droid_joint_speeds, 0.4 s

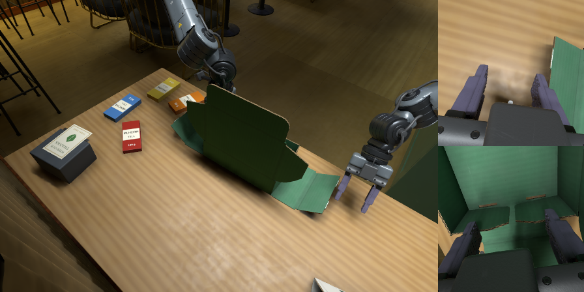R joints 25 29 -76 90 -59 -52 38, 273 -113 82, -1 0 -100, 100 0 -1, 84. L joints -10 50 -65 92 31 -32 54, 276 323 57, 58 7 -81, 0 -100 -9, 58. Torso joints 671. Base. Camera 775 205 678, -55 -34 -77, -57 82 5

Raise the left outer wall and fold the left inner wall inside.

[0.00, 0.02, 0.00, 0.01, 0.00, 0.00, 0.00, 0.11, 0.01, -0.18, -0.04, 0.07, 0.15, -0.16, -0.23, 0.39, 0.000, 0.000, 0.000, 0.000]
